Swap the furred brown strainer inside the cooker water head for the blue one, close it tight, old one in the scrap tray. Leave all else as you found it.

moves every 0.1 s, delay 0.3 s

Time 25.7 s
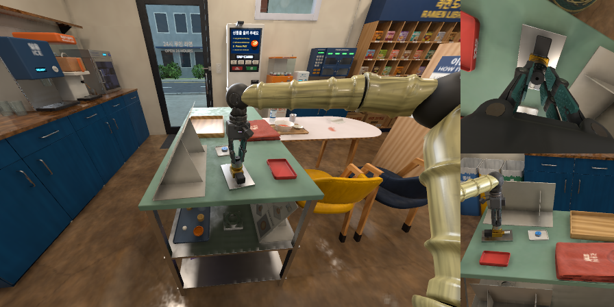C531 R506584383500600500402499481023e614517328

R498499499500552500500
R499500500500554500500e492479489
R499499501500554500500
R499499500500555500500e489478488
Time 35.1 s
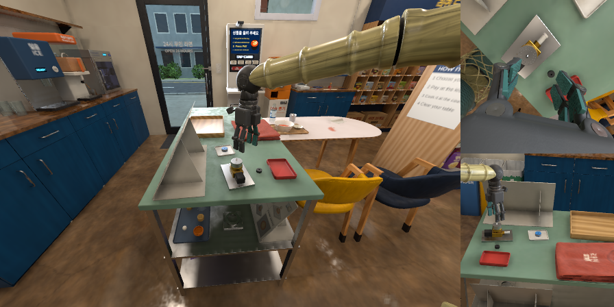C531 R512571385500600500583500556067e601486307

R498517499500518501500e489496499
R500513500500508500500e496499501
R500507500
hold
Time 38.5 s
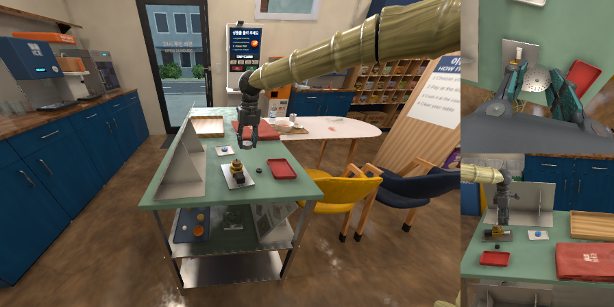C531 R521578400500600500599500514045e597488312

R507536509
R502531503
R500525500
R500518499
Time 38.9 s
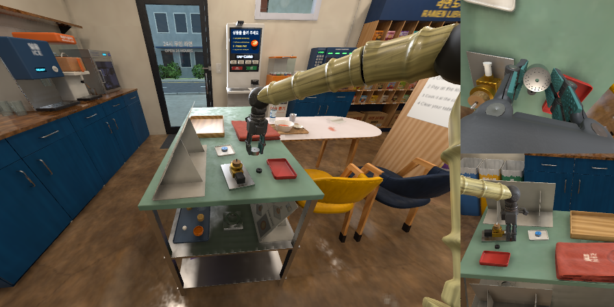C531 R530594409500600500599500514045e599496320

R499511500e502506505
R499505500e503505503
Re501502501
hold
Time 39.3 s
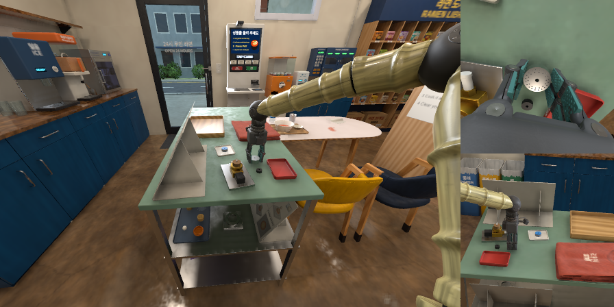C531 R530604410500600500599500514045e599498322

hold
R499499500500500500518
hold
hold
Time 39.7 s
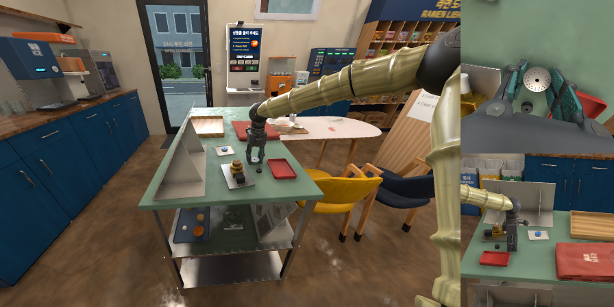C531 R530605410500600500599500514045e599499323

R500500500
R500499500
R500491500
R499480499500500500493
R497470495
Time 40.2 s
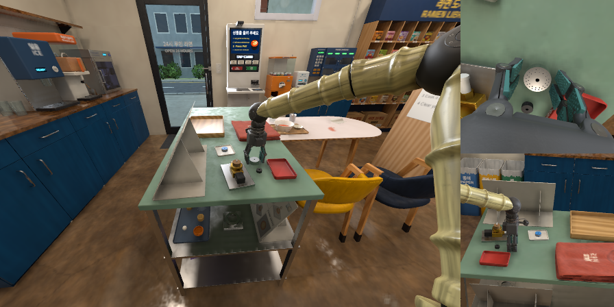C531 R530605410500600500599500514063e599499323

R492464490
R485461483e498483484
R478459476e496481482
R474461470e493479480
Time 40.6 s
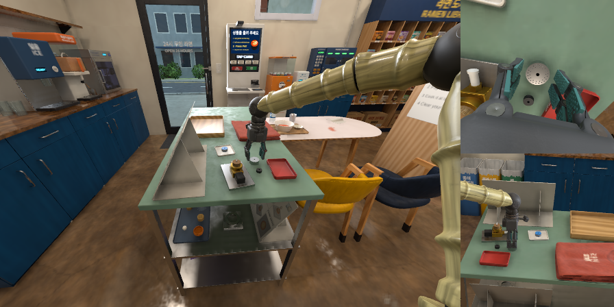C531 R529596409500600500599500514056e598494318

R471465467e491479480
R471473468
R473481470
R476493474
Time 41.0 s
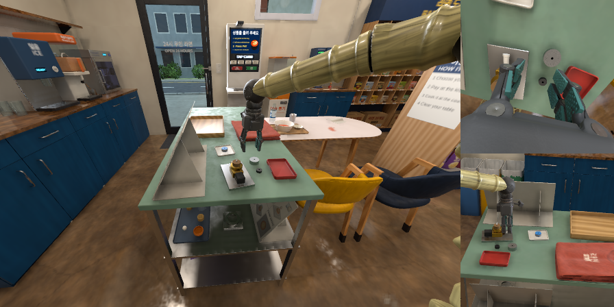C531 R520579398500600501599500514056e596485309

R480504478
R488514487e497500502
R495518495
R499516500
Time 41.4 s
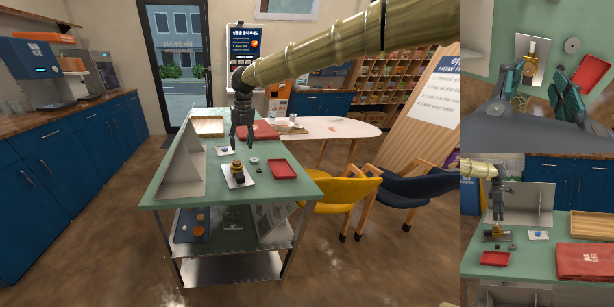C531 R509573386500600501599500514056e591479305

R500510500
R500504499
hold
hold
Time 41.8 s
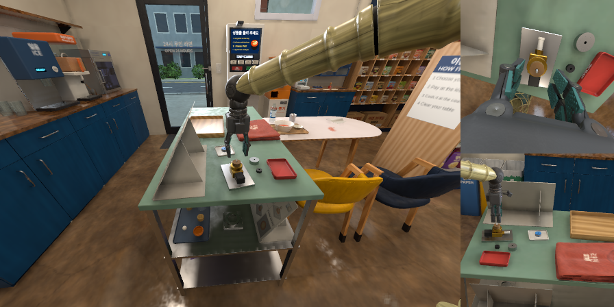C531 R506579384500600500599500514056e590480306

hold
R499507500500500500492
R499515500
R500519500
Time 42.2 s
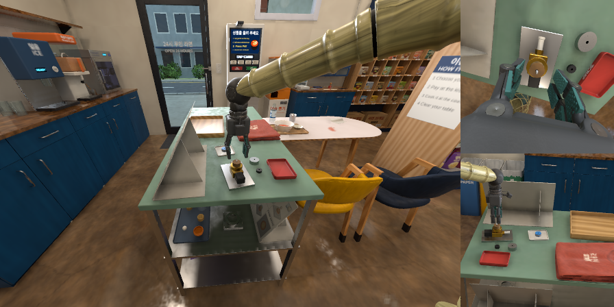C531 R507580383500600500599500514056e591481307

R500518500
R500514500e501506506
R500510500
R500505500
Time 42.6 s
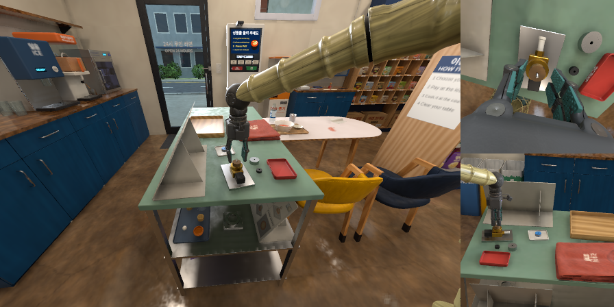C531 R507586384500600500599500514048e589482309

hold
hold
R500500500500500500476
hold
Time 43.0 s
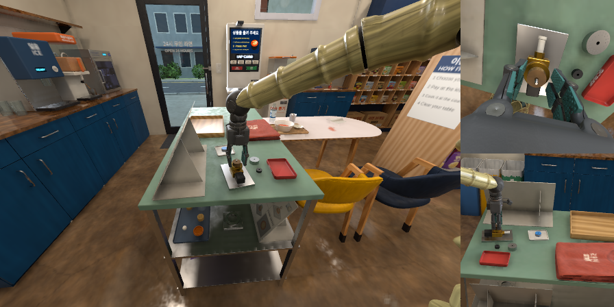C531 R507590384500600500599500514048e590483310

hold
hold
hold
hold
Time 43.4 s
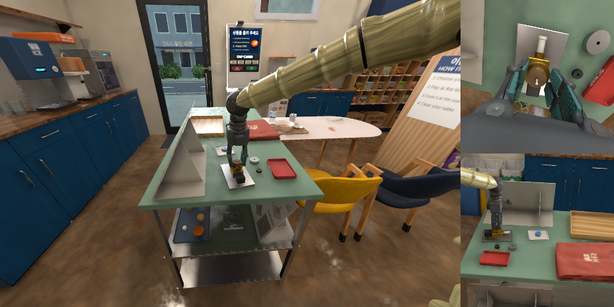C531 R507590383500600500599500514030e590483310

hold
R499499500500500500490
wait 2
R500500500
hold
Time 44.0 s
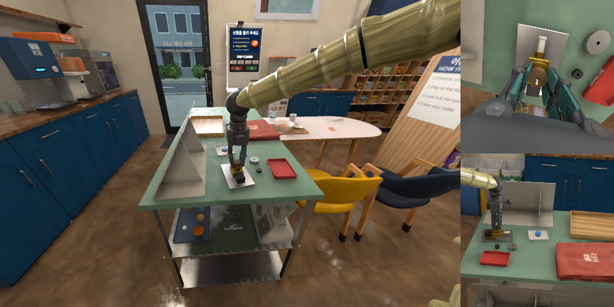C531 R506589384500600500599500514030e590483310

hold
R500493500
R500485499
R500477499
R502473500
R511476502e512497492
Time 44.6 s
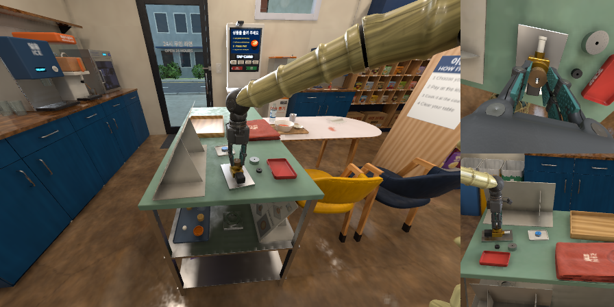C531 R507587384500600500599500514030e590482309

R524482503e520501492
R539490505e529504489
R549496506e534507487
R555501508e537509488
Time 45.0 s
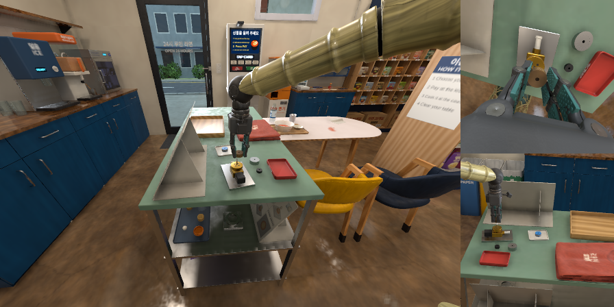C531 R512577384500600500599500514030e595481305

R558505508e537511488
R557508508e536513488
R554511507e532514490
R546516506e527513493
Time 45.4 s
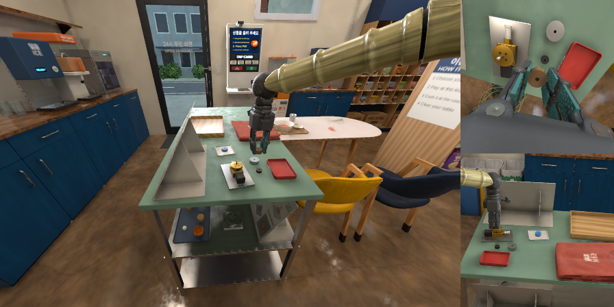C531 R535577387499600500599501514030e611485299

R536520505e521512497
R523524504e513511501
R512524502
R505520501
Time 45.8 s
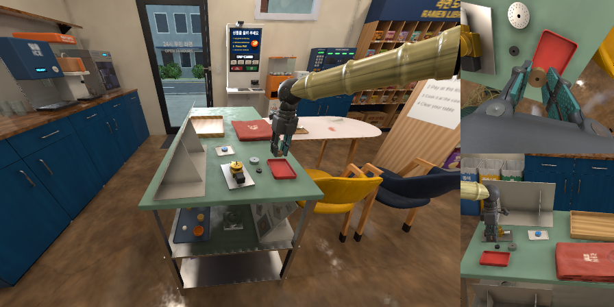C531 R555584390499600500599501514030e623491296

R500514500
R499508499
hold
hold
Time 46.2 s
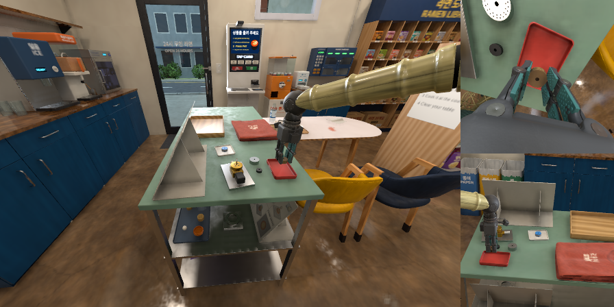C531 R558592390500600500599500514030e625493298

hold
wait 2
R500507505
R500514510
R499520509
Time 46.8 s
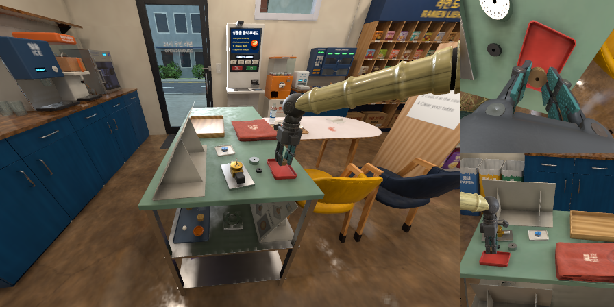C531 R558593390500600500599500514030e625494298

R499521504e500509511
R500517501
R500513500
hold
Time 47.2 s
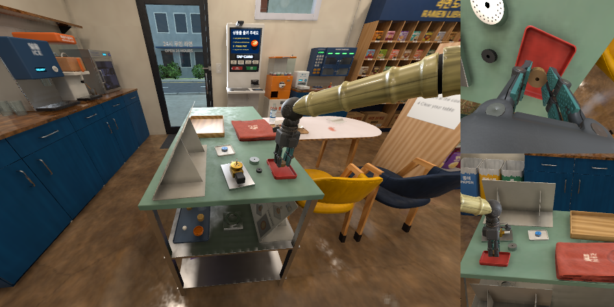C531 R558599393500600500599500514030e624496302

R499501500
hold
hold
R500500500500500500512
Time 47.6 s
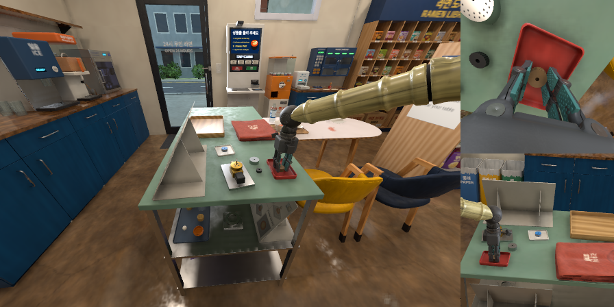C531 R559604393500600500599500514030e624497304

hold
hold
hold
R499493499
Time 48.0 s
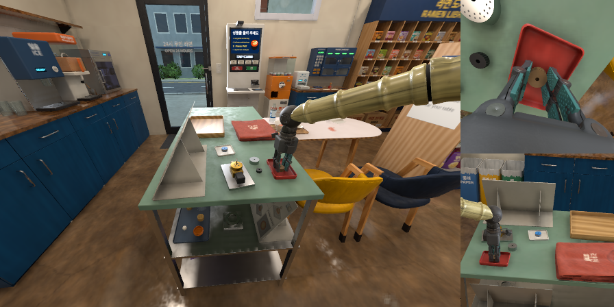C531 R559604394500600500599500514038e624498304

R499482499
R494472503500500500519
R485468511e488492502
R472471521e477494514
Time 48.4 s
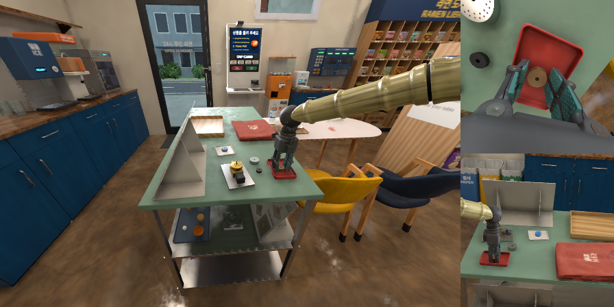C531 R558602393500600500599500514042e624496302

R460476529e465495524
R453482533e457498530
R450487535e454501532
R449491536e453505533
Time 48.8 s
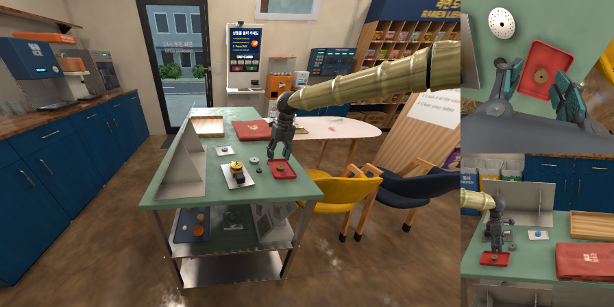C531 R550590400500600500599500514061e614493308

R449493537e452509532
R449495537e451512531
R449497537e450515530
R451501536e451518529
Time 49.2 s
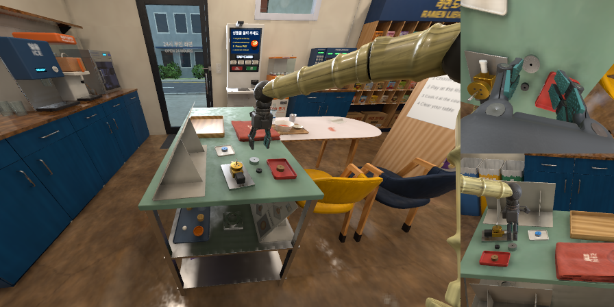C531 R529584415500600499599500514061e593496322

R453504534e452521527
R459508531e457523524
R465513526
R475517519
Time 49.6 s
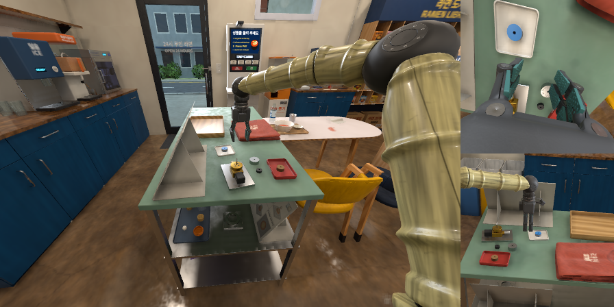C531 R507583431500600499599500514061e572503335

R486521511
R495520505
R499515502
R500509500
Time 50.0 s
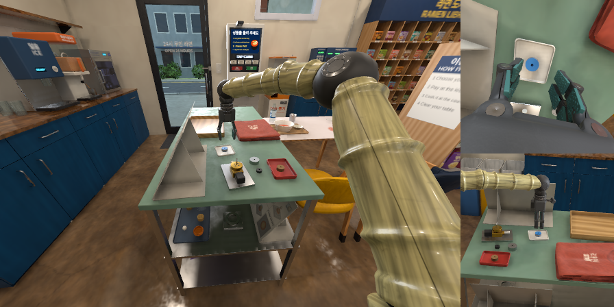C531 R494589441500600499599500514061e559512342

hold
hold
hold
R498505495500500500487
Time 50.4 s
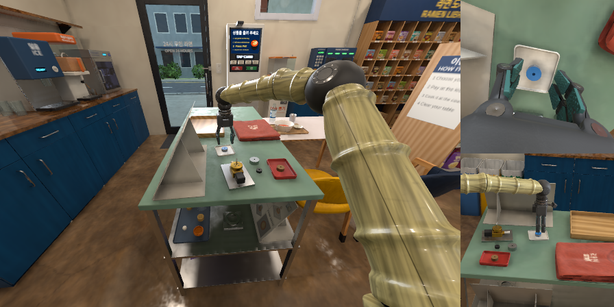C531 R493595442500600500599500514061e559513343

R497511491
R497515492
R499516497e504505503
R500515499e503507504
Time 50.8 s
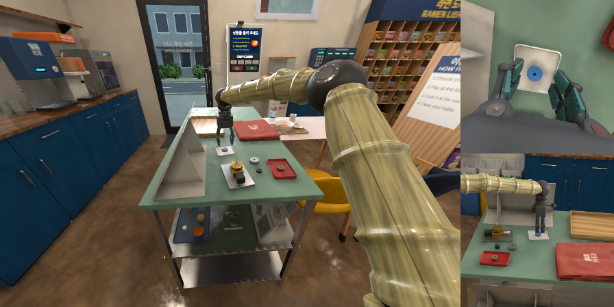C531 R492597440500600500599500514048e560513343

R500511500e502505502
R499504499
hold
hold
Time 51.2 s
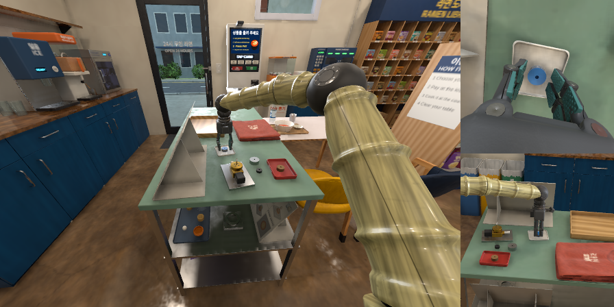C531 R492604439500600500599500514048e560515344

R500500500500500500476
hold
hold
hold
